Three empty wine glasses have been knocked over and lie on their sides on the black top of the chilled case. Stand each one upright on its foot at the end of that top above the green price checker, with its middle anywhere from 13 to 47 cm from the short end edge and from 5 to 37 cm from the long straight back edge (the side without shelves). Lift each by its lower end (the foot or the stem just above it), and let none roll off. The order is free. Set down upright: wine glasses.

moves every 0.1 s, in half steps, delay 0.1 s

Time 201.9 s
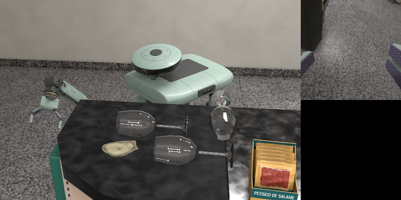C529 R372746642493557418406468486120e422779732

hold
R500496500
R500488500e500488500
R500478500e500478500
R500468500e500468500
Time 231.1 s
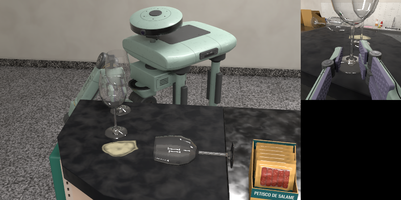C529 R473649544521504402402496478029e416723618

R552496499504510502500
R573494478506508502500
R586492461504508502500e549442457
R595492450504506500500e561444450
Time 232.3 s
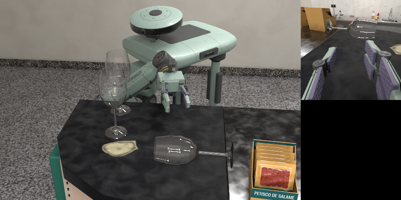C529 R525645511513513402401499487050e453696596

R577500418e594488470
R573500418502502498500e596486478
R567502416500504498500
R566504410500504500500
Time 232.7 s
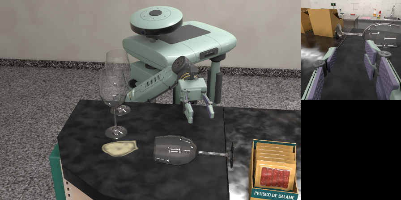C529 R541644494511515402401501489050e474693591

R556508407500506500500
R546510409500508500500
R533512420498506502500
R518512433498506502500
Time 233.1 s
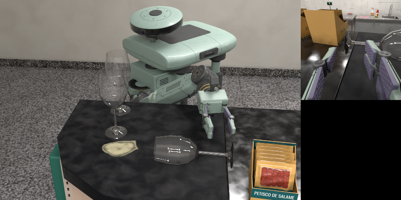C529 R551646473505516401400500494050e500689592

R507512454
hold
hold
R496502496
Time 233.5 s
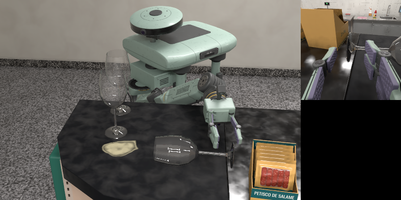C529 R552647469504515401400500496050e510687595

hold
hold
R500500500500502500500
hold
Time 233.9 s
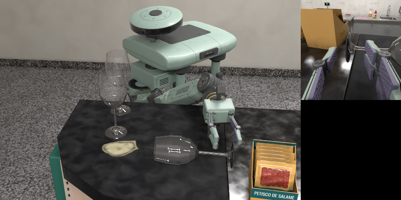C529 R551648469504515401400500496050e511687595

hold
hold
R494502496
R491504489
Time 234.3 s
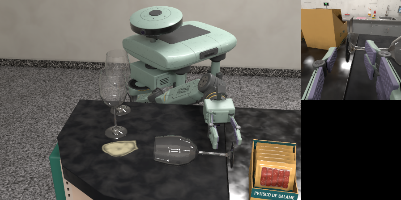C529 R551648469503515401400500497050e511687595

R489504487
R491502489
R494502492
R498502496
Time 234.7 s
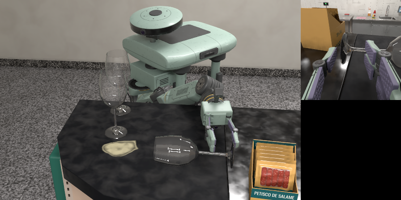C529 R549648466504515401400500496050e515686597

R498502498
hold
hold
R502500500500498500460
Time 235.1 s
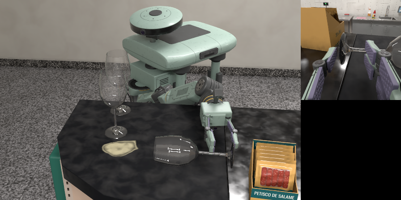C529 R549649466503515401400500496050e515686597

R500500500500498500460
R498500500500500500460
R500500500500500500460
R500500500500500500463
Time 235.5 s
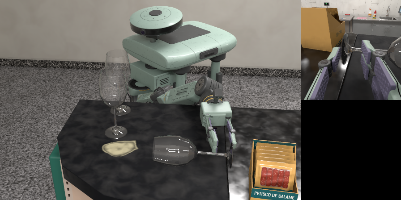C529 R549648466504515401400500496029e514686597

hold
hold
hold
hold
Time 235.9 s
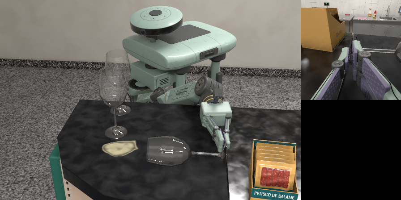C529 R549649466504515401400500496004e513686596

hold
R500498506
R501500520
R500500536
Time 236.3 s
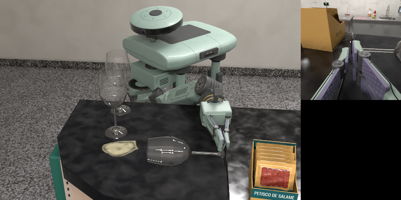C529 R549648468504515401400500496004e508688594

R501502548
R501502554
R501504554
R499504550
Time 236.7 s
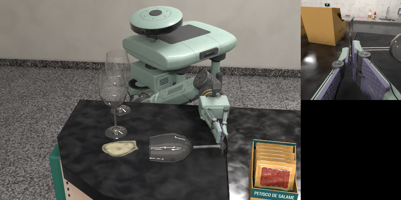C529 R549648479505514401400499495004e491691590

R500504540
R500504526
hold
R500502500
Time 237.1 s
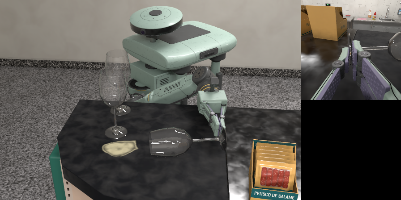C529 R549649485505514401400498495004e486692590

R500502498502502496500
hold
hold
R500502500502502496520
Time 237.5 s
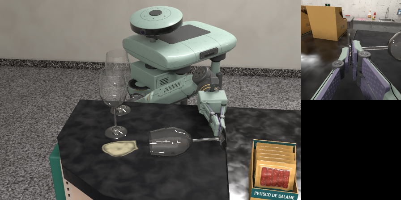C529 R549648485504513401400498495004e486692590

hold
hold
hold
R500498500502500500500
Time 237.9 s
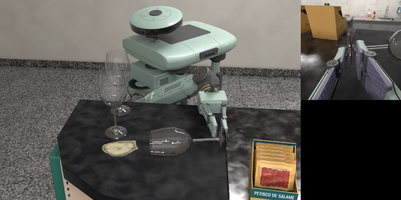C529 R549649485504514401400500496025e487691590

hold
R498500502502500494500
R498498506503502486500
R493496510505504478500e506504496
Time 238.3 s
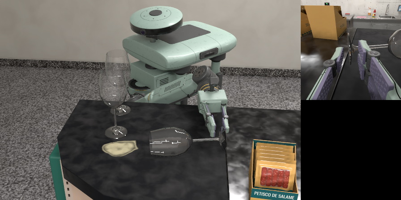C529 R549649486504516401400505497026e487691590

R491492513510506471500
R487492511512506465500
R487490509510506463500
R490492505510506463500
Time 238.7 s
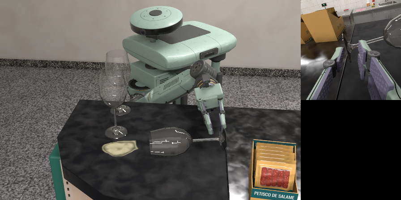C529 R546647488505522403404529502026e488691590

R494494504510506465500
R494496502510506465500
R496498500510504463500
R498500500510504463500
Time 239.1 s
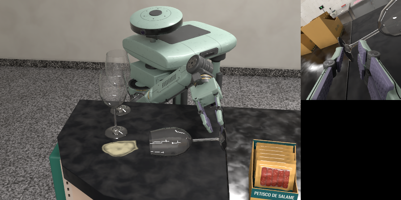C529 R545646488508528404416554509026e490690590

R496500500510504465500
R496500498510504465500
R494502498510504463500
R494502498510504463500
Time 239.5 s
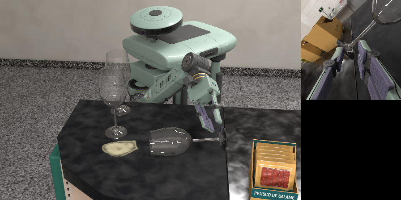C529 R544646488514533406434573516026e491691590

R490500499510504465500
R488500499510504465500
R482502497512506463500
R476502495512506463500
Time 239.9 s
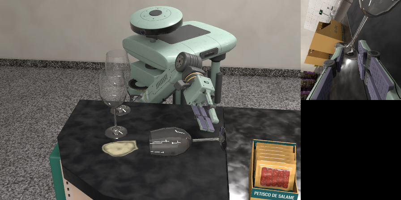C529 R542646488520535409457587524026e490692590

R474500494512504463500
R476500493512504465500e496508496
R481500491512504467500
R491502489510504473500
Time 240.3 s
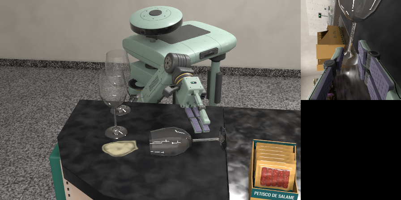C529 R537646486527538411482592534026e489693589

R495502490507504478500
R498502494505502484500
hold
hold
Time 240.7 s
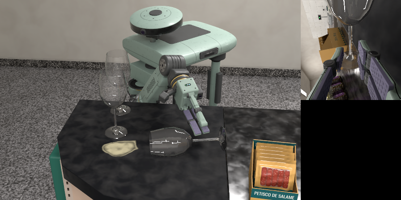C529 R536647485530538412494592538026e489693589

hold
R511506483498500504500
R518512465496500504500
R521516457
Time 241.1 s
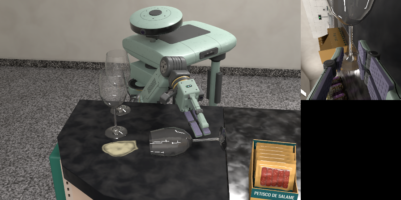C529 R538648481529537412492593536026e492692590

R517516457
R512512465
R510510473
R505506486
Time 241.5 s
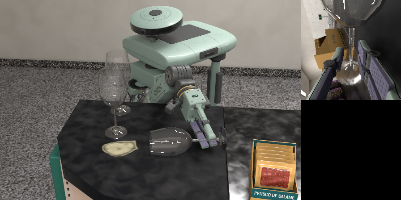C529 R541651473529537412492593536026e500686593

hold
hold
R500500500500500502474
hold
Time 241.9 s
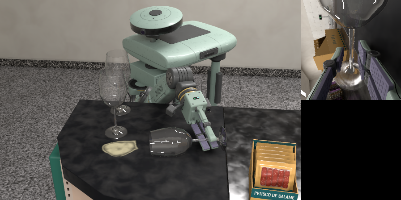C529 R541651473529537412491593536025e501686594

hold
hold
hold
hold
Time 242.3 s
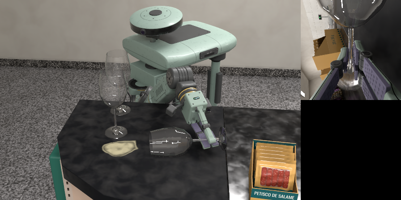C529 R541652473529537412491593536008e501686594

R500496500
R500486500496500498500
R502474502490500497500
R500460506484502497500
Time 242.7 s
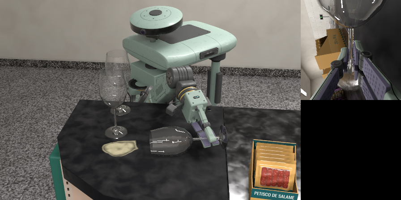C529 R541649473530534411493594533008e500686593

R499452510482500495500
R497466510488500497500
hold
R500498500498500500500
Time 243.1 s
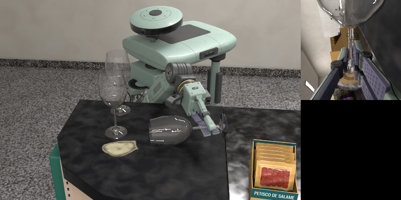C529 R541642475530525408495597525008e497688592

hold
hold
hold
hold
R500496502497500512500
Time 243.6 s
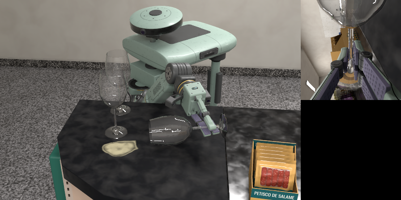C529 R541642474530525408496597525008e496689591

R498492508495498522500
R495492514494498530500
R491494517492500536500
R491496519492500538500
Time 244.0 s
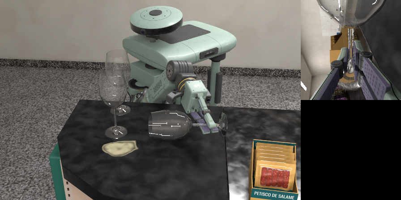C529 R540641476527526407479596521008e495688592

R493500522492498538500e482514493
R491502521492498538500
R491504521492496538500
R491504519492496538500
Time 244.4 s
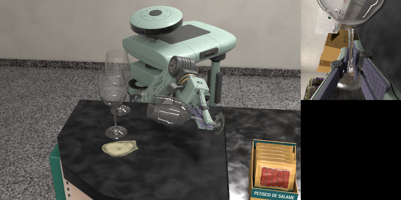C529 R538641481520526406454587514008e490691590

R493504520492496538500
R493506518492496536500
R493508520492496538500
R491508519494496538500
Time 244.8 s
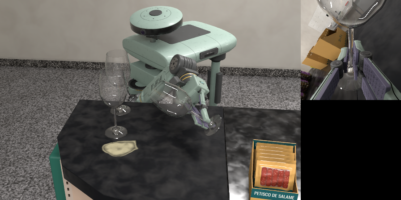C529 R536642485516525404431572508008e484693589

R491508519494494538500
R491508519494494536500
R489510521494496538500
R489510521494496538500
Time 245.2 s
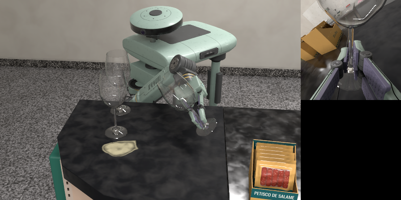C529 R534644489512524404414551502008e477694589

R489510523492496538500e470510500
R489512521494498536500e472508502
R489512519494498536500
R491512515494498532500
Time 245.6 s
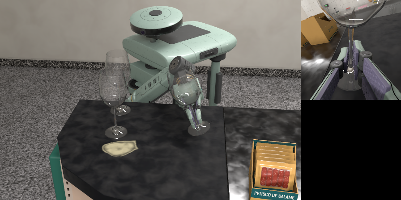C529 R532647494508521403403526497008e471695590

R493514512494498528500
R496512506497500522500
R498508504497500516500
R498504504497500512500
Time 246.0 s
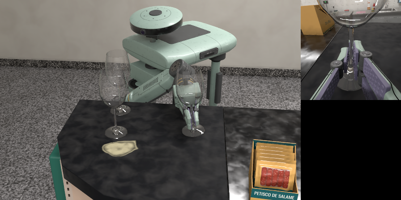C529 R531650496505519402400506496008e467695591

R500506502498498508500
R500504500498498506500
R500504500500500504500
R500502500500500502500
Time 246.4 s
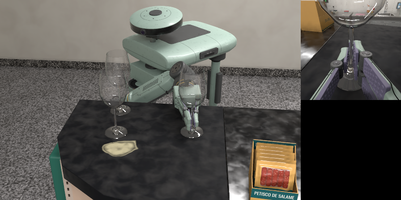C529 R531651496505517402400500495008e466696591

hold
hold
R500502500500500500521
hold
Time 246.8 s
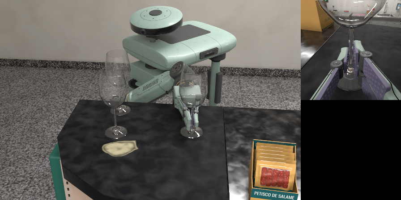C529 R531651496505518402400500495009e466696591

hold
hold
hold
hold
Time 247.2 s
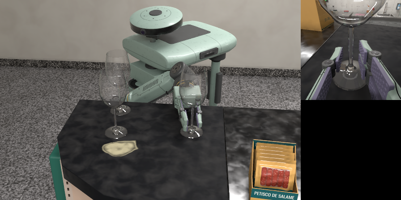C529 R531651496505518402400500495029e465696591

R499496512
R498492534
R496484560500500500531
R497480578
